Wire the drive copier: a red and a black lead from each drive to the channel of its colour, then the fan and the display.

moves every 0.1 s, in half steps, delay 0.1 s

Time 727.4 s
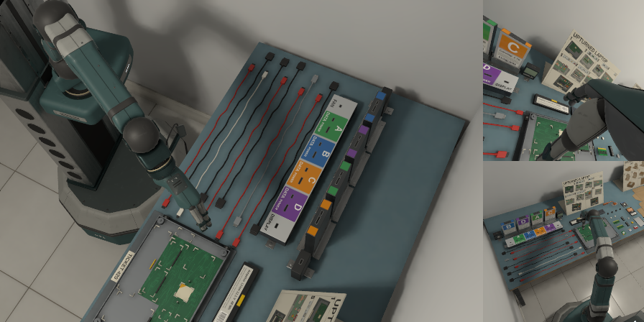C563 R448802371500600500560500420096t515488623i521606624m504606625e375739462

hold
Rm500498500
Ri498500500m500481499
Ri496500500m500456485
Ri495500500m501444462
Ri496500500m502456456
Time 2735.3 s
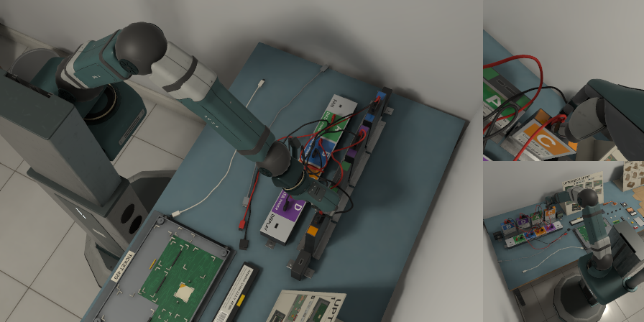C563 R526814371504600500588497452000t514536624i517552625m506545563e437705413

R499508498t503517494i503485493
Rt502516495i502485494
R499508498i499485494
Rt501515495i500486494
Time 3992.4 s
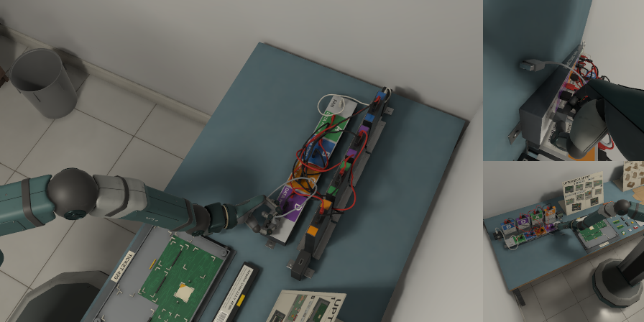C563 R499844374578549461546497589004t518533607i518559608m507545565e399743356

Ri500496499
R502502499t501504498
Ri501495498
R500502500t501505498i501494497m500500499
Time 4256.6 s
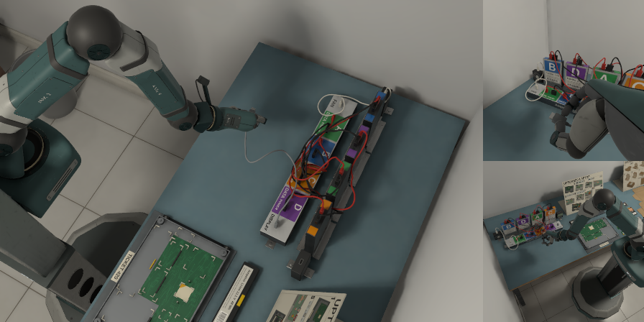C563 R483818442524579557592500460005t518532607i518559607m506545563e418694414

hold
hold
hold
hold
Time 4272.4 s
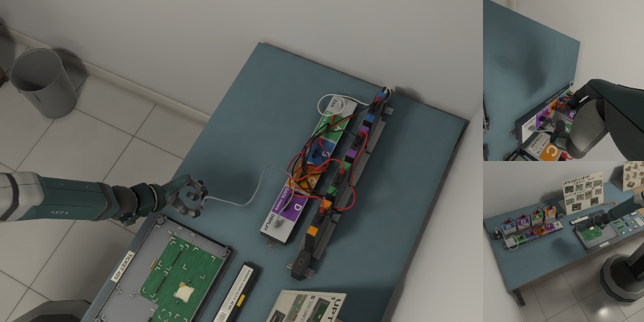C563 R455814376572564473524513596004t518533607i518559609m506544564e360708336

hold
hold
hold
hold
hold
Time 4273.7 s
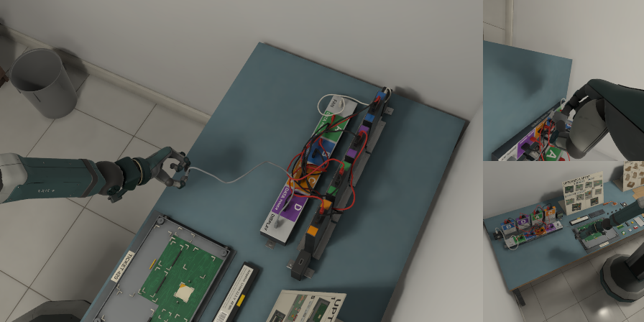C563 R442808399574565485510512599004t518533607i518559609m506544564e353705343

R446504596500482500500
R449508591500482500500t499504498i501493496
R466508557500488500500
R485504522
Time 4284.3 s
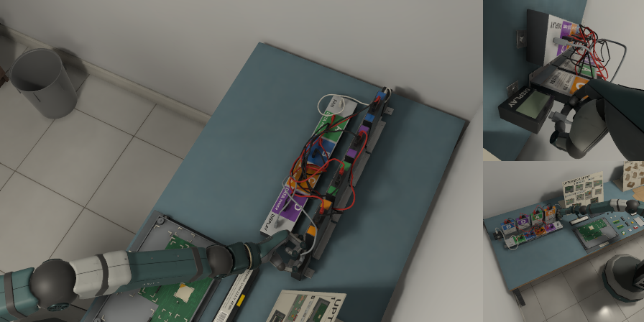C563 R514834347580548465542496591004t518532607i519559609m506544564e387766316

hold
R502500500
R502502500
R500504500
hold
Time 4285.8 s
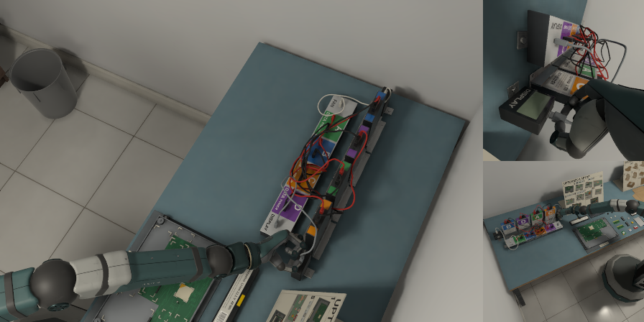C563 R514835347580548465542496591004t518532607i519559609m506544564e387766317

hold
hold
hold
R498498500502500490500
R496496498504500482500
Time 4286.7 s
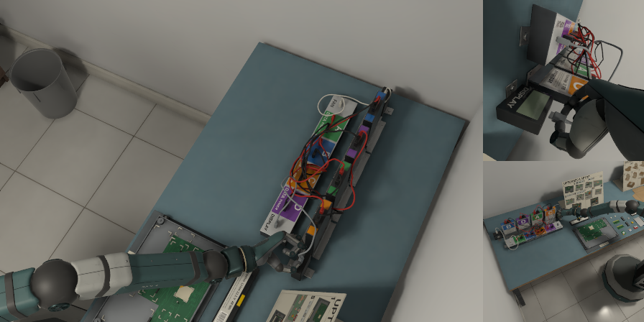C563 R514834347587537466541488591004t518532607i519559609m506544564e387767317

R500504500
hold
hold
hold
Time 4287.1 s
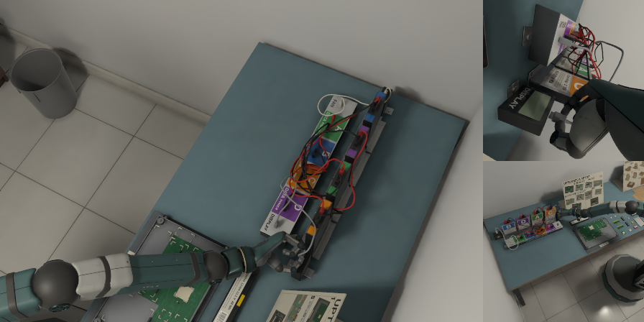C563 R514835347587537466540488591004t518532607i519559609m506544564e387768317

R502496500500500506500
R502494500498500514500
R502494498498500514500
R502498498498500512500
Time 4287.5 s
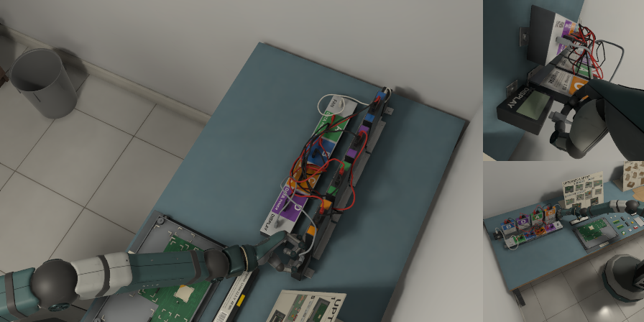C563 R514834347584542465541492591004t518532607i519559609m506544564e387766316

hold
R500502500500500504500
R500504500
hold
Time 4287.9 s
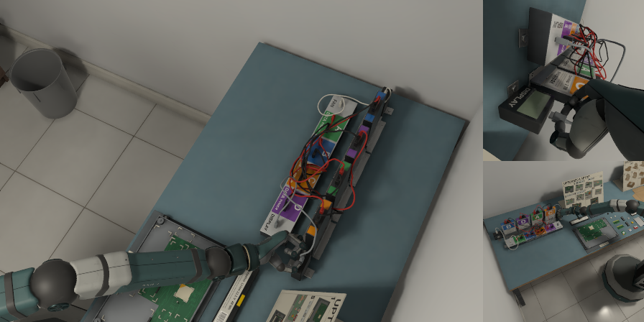C563 R514835347582545465542494591004t518532607i519559609m506544564e387766316

Rt501505498
hold
hold
R498502500i500495497
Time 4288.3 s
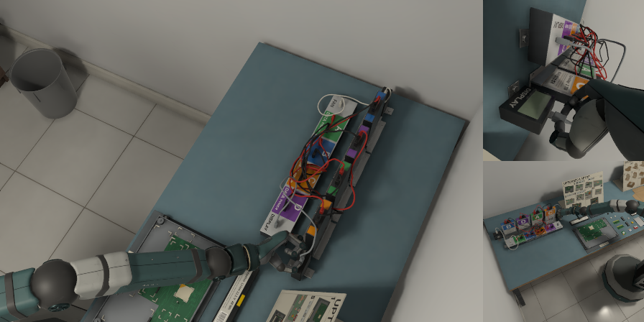C563 R514835347582545465542494591004t519532607i519559609m506544564e387767316

Rt500504498
R498502500
R500502500
R502502500m500500501
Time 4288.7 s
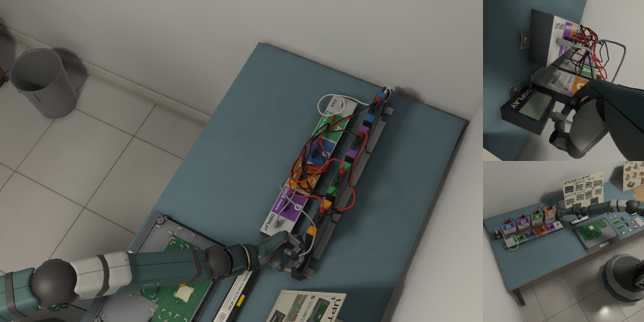C563 R514836347582545465542494591004t519532607i518559609m506544564e387767317

hold
R500502500
R500504502
R498504500
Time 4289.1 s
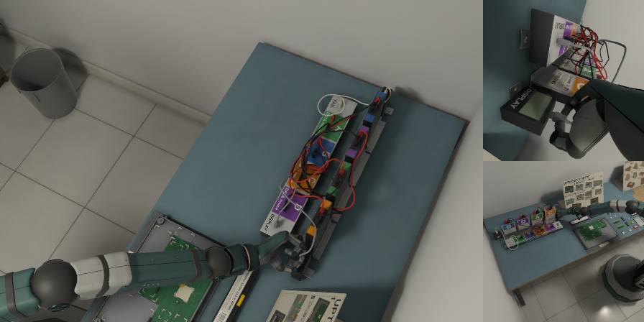C563 R514836347582545465542494591004t518532607i518559609m506544565e387767317

hold
Rt501504498
R500502496t501505498i501494497m500500499
R502502498t501506498i501493497
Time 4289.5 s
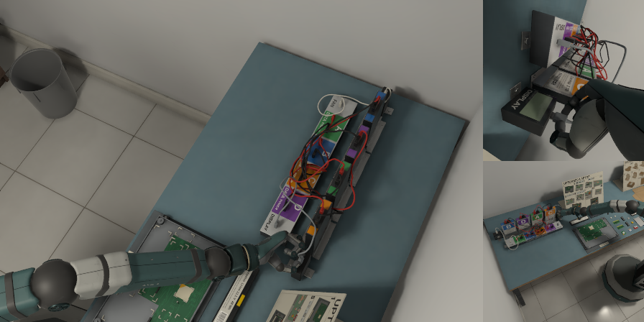C563 R514836347582545465542494591004t519533607i518559609m506544565e387767317

Rt501507497i502492496
R502504500i502491496m500501499
Rt501508497
Ri501491495
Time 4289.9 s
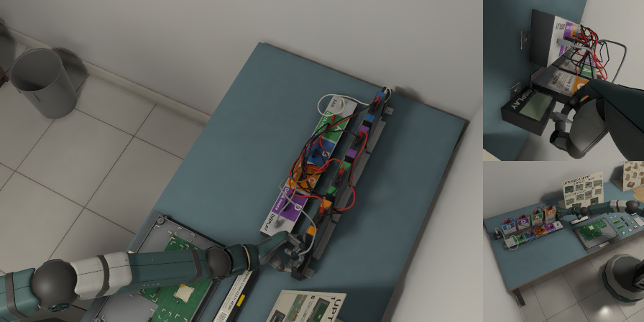C563 R514836347582545465542494591004t519533606i519559609m506545563e387767316

hold
hold
hold
hold
R500500500
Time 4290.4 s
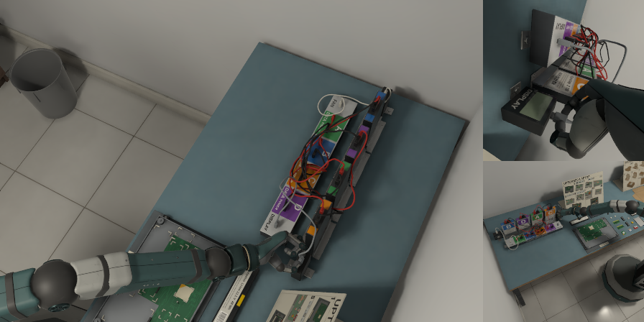C563 R514836347582545465542494591004t518533607i518559609m506545563e387767316

R500496500
R500494500
R500492500t500505498i501493497
Rt500503498i501495497
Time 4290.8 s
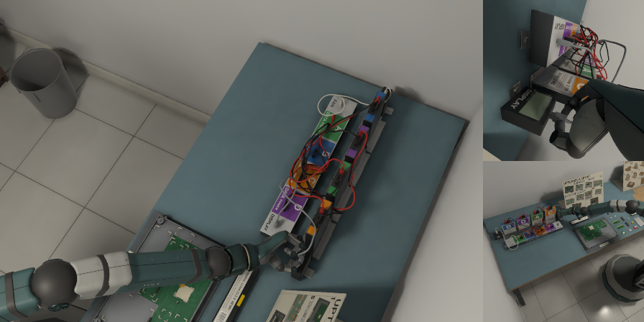C563 R514835347582545465542494591004t519532607i518559609m506545563e387766317

Rm500499501
hold
hold
R500498498500500502500
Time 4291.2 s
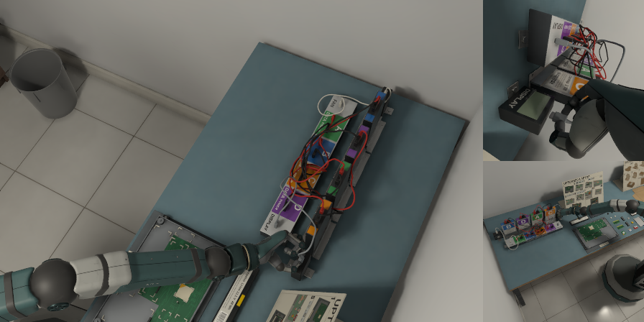C563 R514835347582545465542494591004t519532607i518559608m506544564e387766317

R502498498500500506500
R502500500498500508500
R500500500498500508500
R500500500
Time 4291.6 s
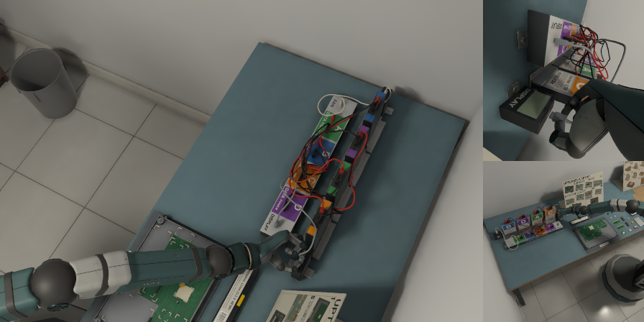C563 R514835347580548464542497591004t519532607i518559608m506544564e387766316

R500502500
R500504500
R500502500
hold
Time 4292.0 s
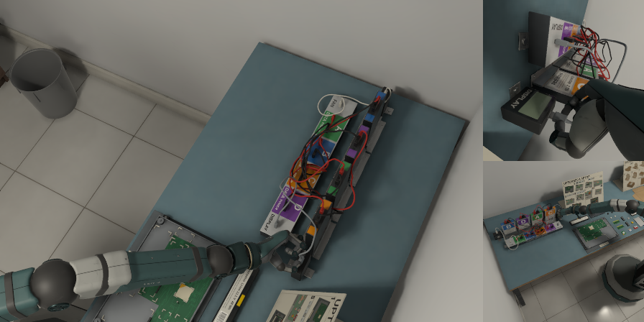C563 R514836347580549464542497591004t519532607i518559608m506544564e387766316

hold
R500498500
R500496500
hold
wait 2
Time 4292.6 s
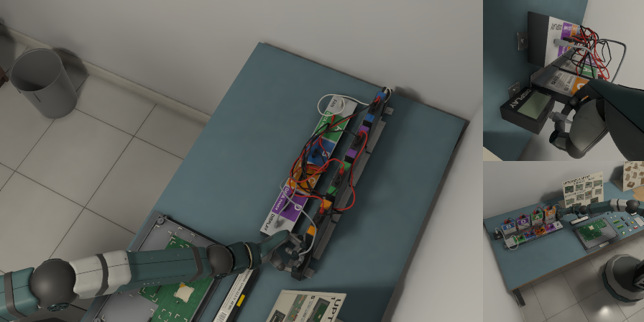C563 R514835347580549464542497591004t519532607i518559608m506544564e387766316

hold
R500502498
R500504500
hold
R500500500
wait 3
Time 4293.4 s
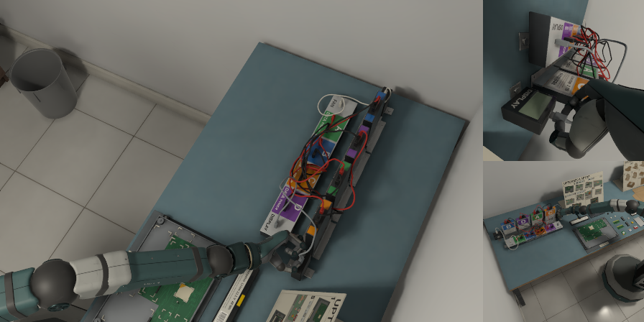C563 R514836347580549464542497591004t519532607i518559608m506544564e387766316

R500502500
hold
R500504500
R502502500
hold
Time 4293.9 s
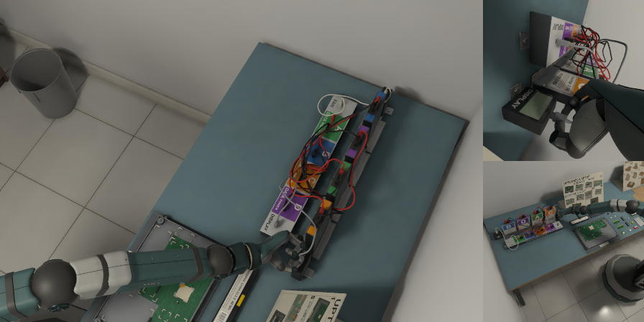C563 R514836347580549464542497591004t519532607i518559608m506544564e387767316

hold
R500504500
R498504500
Rt499504498m500500501
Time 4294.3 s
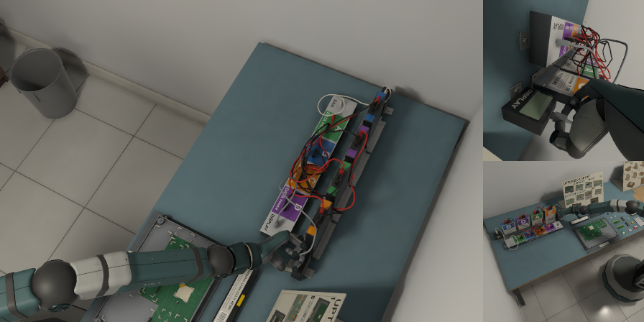C563 R514836347580549464542497591004t519533606i518559608m506544564e387767316

R498504498i501494497
R500504496t499505498i501493497m500500499
R502502498t500506497i501492496
Ri502491496m500501498
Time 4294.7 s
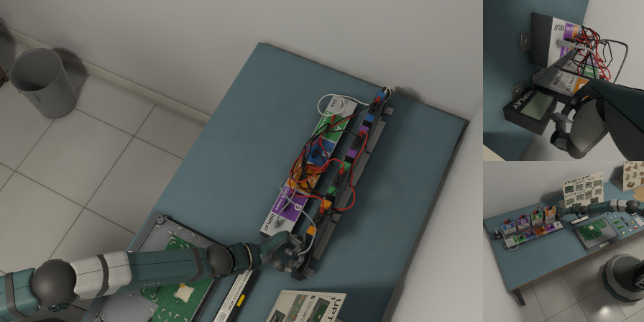C563 R514836347580549464542497591004t518533606i518559609m506544564e387767316

Rt501507497i502490495
R500502500
hold
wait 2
R500502500
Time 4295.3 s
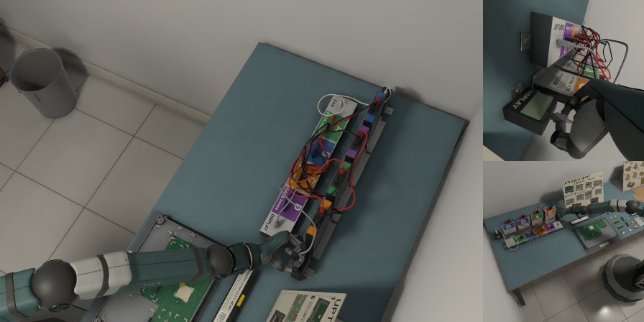C563 R514836347580549464542497591004t518533606i518559609m506545563e387767316

R500502502
R502502504
R500502504
R498502502
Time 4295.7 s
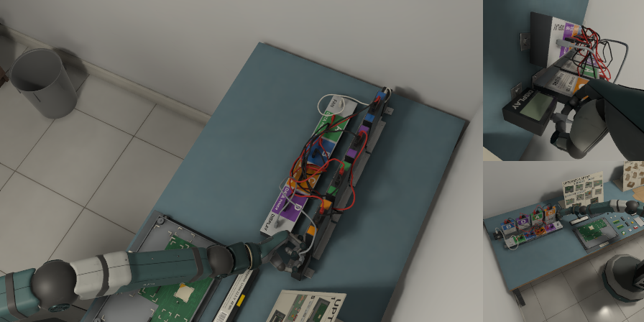C563 R514836347580549464542497591004t517533607i518559609m506545563e387767317

hold
hold
R502502500
R502504500
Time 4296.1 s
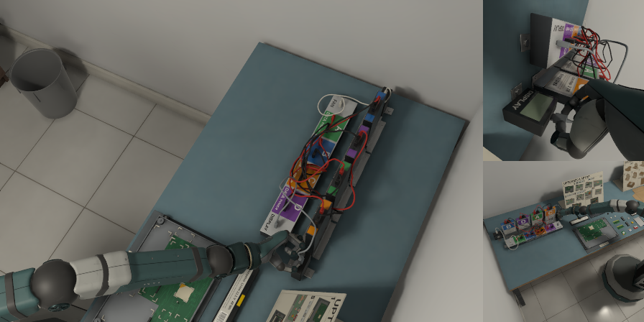C563 R514836347580549464542497591004t517533607i518559609m506545563e387767317

hold
hold
hold
R502502502
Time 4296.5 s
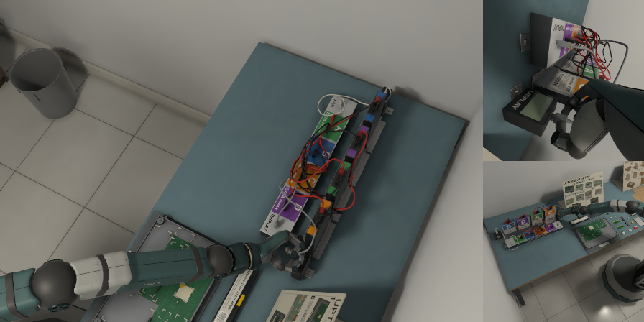C563 R514836347580549464542497591004t517533607i518559609m506545563e387767317

hold
R502502504
R500502502
R498502502
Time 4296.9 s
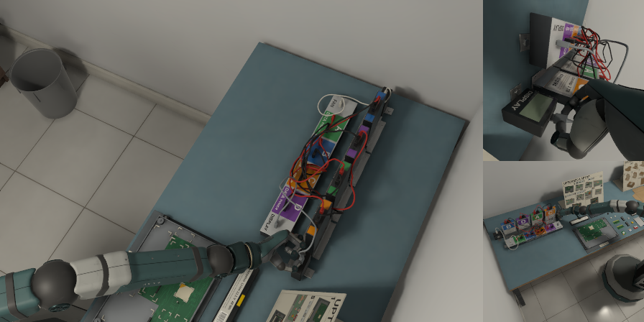C563 R514836347580549465542497591004t517533607i518559609m506545563e387768317

hold
R502502502
R502504500
hold
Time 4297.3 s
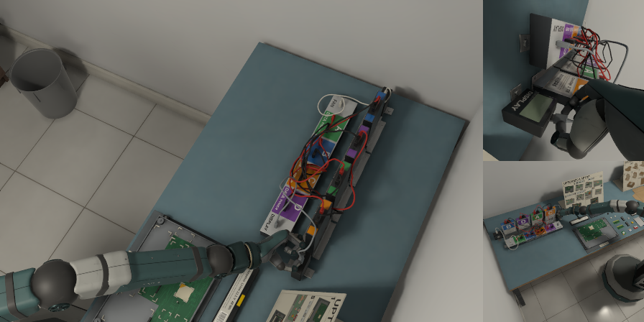C563 R514836347580549465542497591004t517533607i518559609m506545563e387768317

hold
R500500500
R500498500
R500494500
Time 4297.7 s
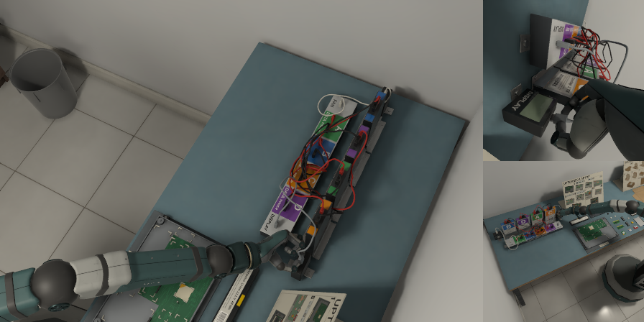C563 R514836347580549465542497591004t517532607i518559609m506545563e387767317

R500492500t502507497i501492496
Rt501505498i501494497
Rt501503498i501495497m500500501
Rm500499501
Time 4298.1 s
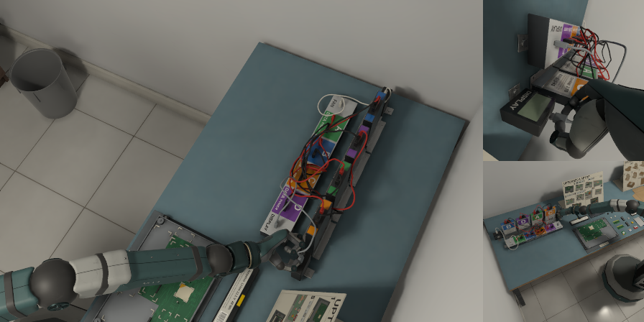C563 R514835347580549465542497591004t519532607i518559609m506545563e387766317

Rm500499502
hold
hold
hold
R502498498
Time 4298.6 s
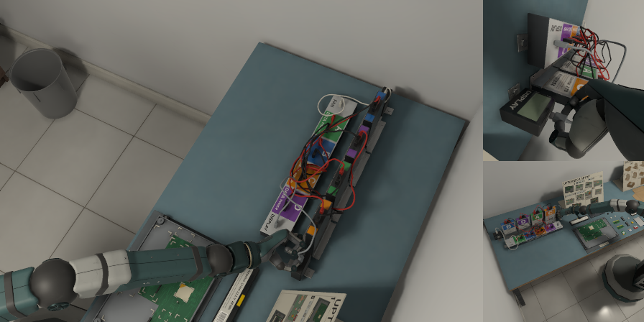C563 R514835347580549465542497591004t519532607i518559608m506544565e387766317

hold
R500500496
hold
R500502500
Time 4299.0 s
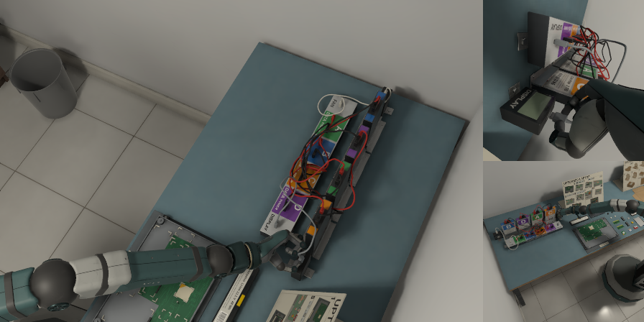C563 R514835347580549464542497591004t519532607i518559608m506544565e387766316

hold
R500502500
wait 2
R500498500502502502500
R500496498504502506500
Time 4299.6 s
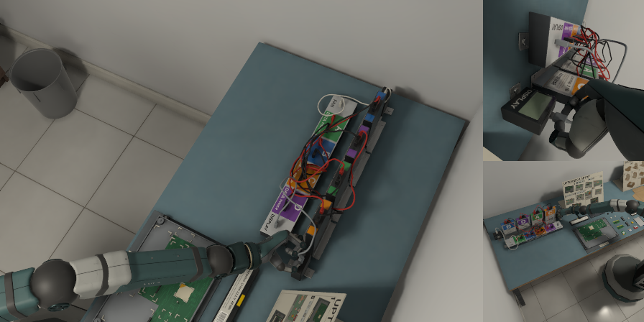C563 R514836347580549464542497591004t519532607i518559608m506544565e387766317

R500496498502502506500
R500498498502502504500
hold
R500502500
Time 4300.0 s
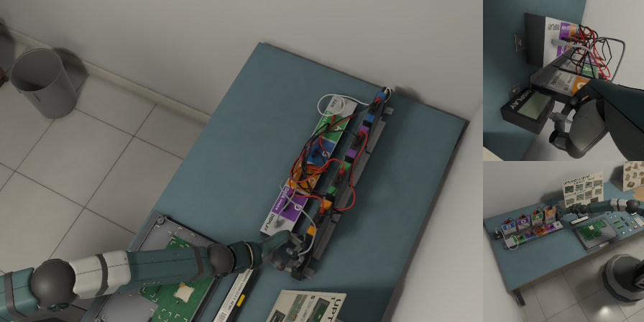C563 R514835347577552464544497590004t519532607i518559608m506544565e387766316

R498504500t499504499i501495498
hold
hold
hold
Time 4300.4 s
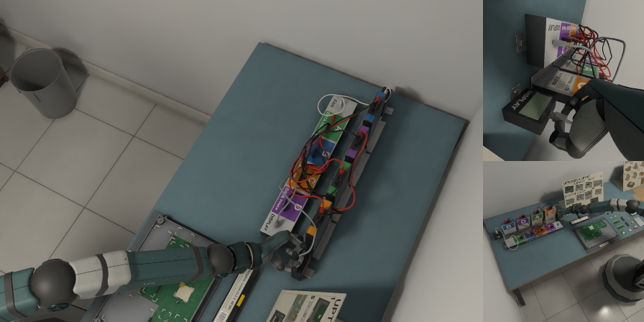C563 R514836347577552464544497590004t519532607i518559609m506544565e387766316

R502502500
hold
R500504500
hold
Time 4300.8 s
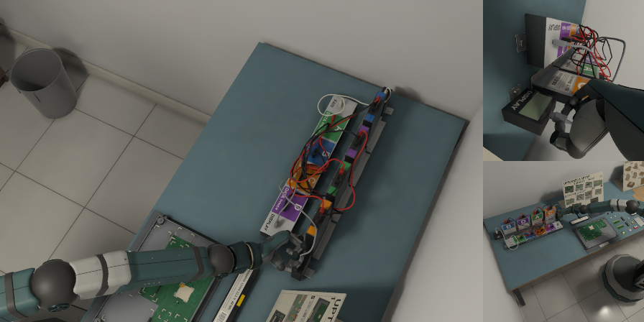C563 R514836347577552464544497590004t518532607i518559609m506544565e387767316

R500504498
R502504498t500504498
R502504500
R500504502t500505498i501494497
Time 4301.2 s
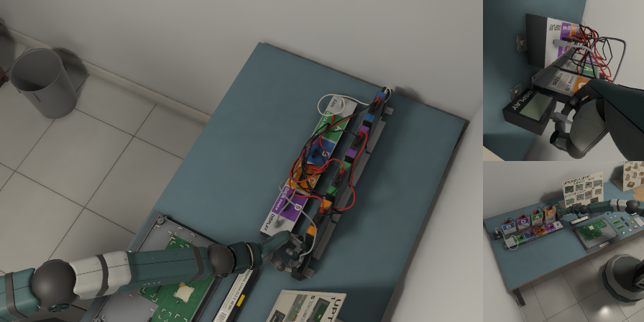C563 R514836347577552464544497590004t518532607i518559609m506544565e387767316

Rt500506497m500500499
R498504498i501493496
Rt501507497i501492496m500501498
R500504496t501508496i502491495
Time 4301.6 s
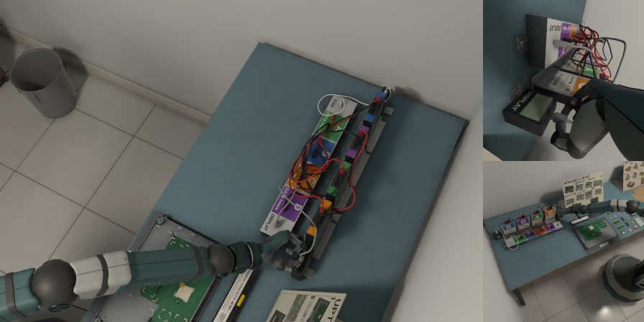C563 R514836347577552464544497590004t517533606i518559609m506544564e387767316

hold
R502504500500500502500
Rt501507497
R500504500
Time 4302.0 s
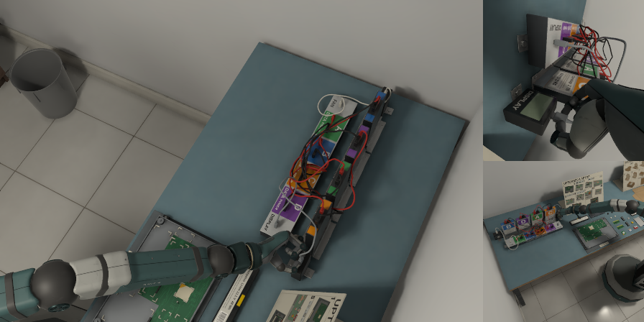C563 R514836347577553464544497590004t518533606i519559609m506545563e387767316

hold
hold
R500500500
R500498500
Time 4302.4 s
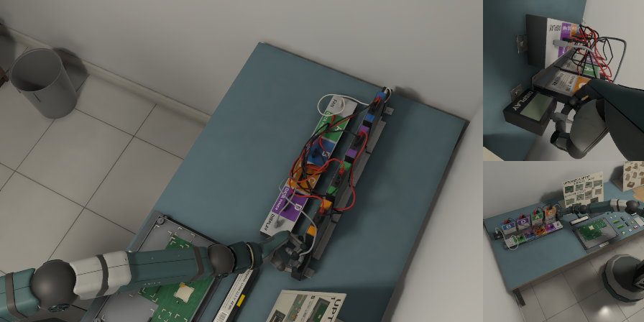C563 R514836347577553464544497590004t518533606i519559609m506545563e387767316

R500496500
R500494500t501505498i501493497
R500494500t500503499i500495498
Rm500499501
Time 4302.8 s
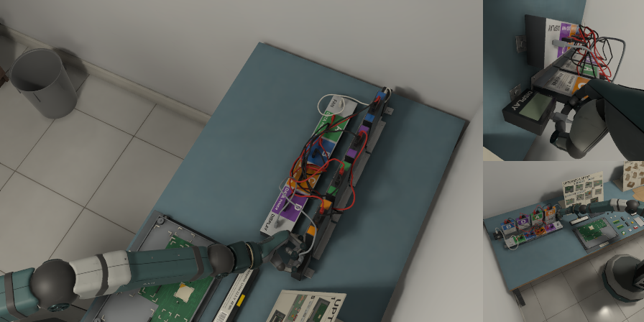C563 R514836347577553464544497590004t518533607i519559609m506545563e387766316

Rm500499502
Ri501495497
hold
hold
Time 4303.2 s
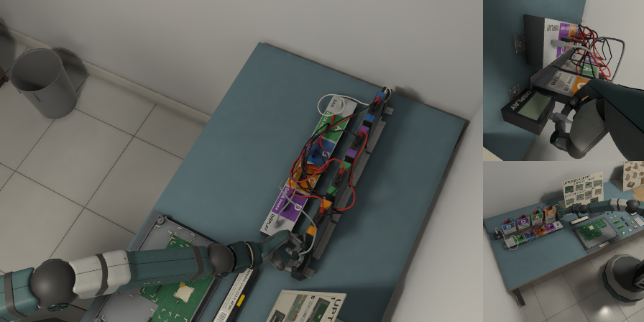C563 R514835347577553464544497590004t518532607i518559609m506544564e387766316

R500498500
hold
R500500502
hold
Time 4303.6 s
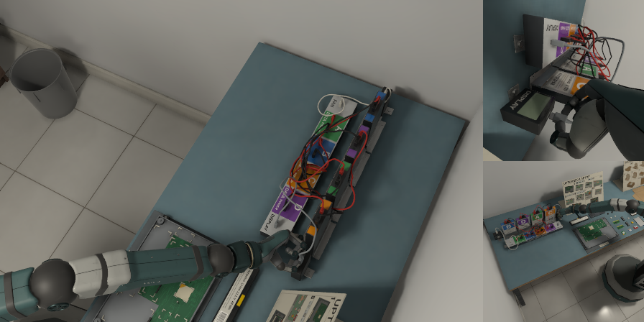C563 R514835347577553464544497590004t518532607i518559609m506544565e387766316

R500502500
R500502500
R500504500
R500502500
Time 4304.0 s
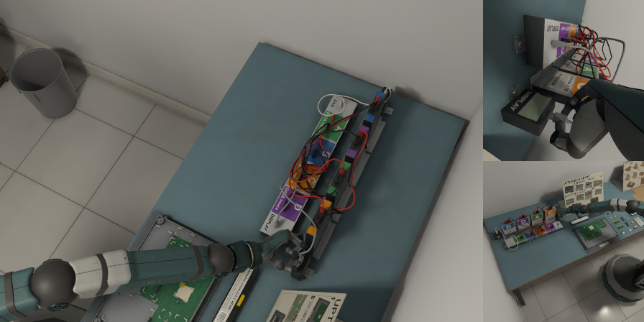C563 R514836347577553464544497590004t518532607i518559609m506544565e387766317

hold
hold
hold
R500502498
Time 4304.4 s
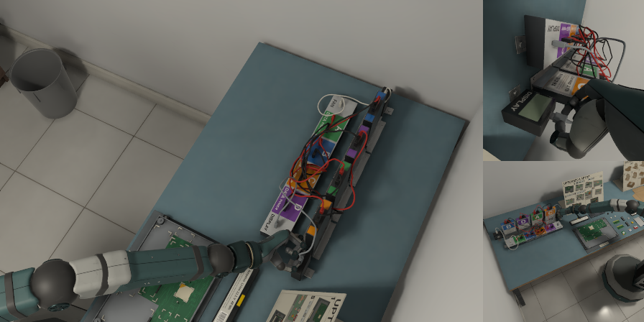C563 R514836347577553464544497590004t518532607i518559609m506544565e387766317

R500504498
hold
R502504500
Ri501495498
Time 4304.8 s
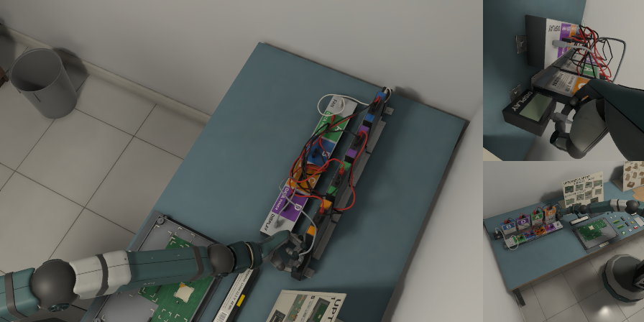C563 R514836347577553464544497590004t518532607i518559608m506544565e387767316

Rt501504498
R500504502t501505497i501494497
R498504502i501493497m500500499
R498504500t501506497i501493496
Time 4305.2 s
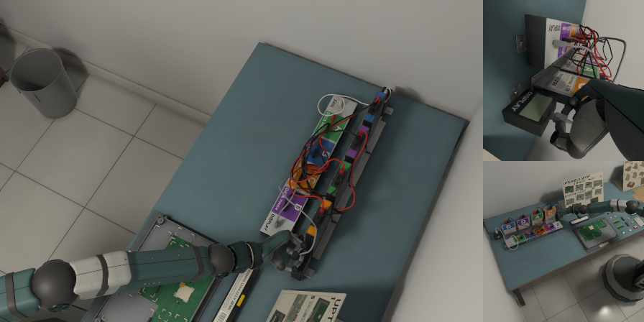C563 R514836347577553464544497590004t518533607i518559609m506544565e387767317

R498504498t501507497i501492496
R500504496t501508497i502491496m500501499
R502504498
hold
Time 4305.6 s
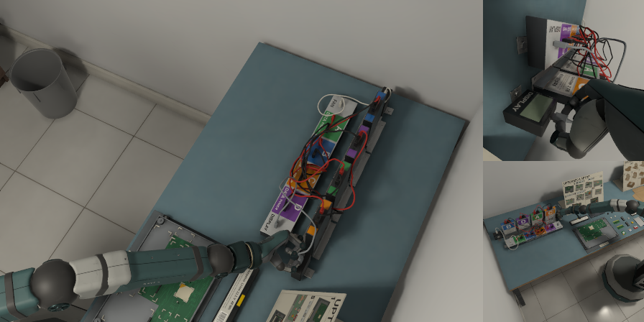C563 R514836347577553464544497590004t518533607i518559609m506545563e387767316

Ri501491495
hold
hold
hold
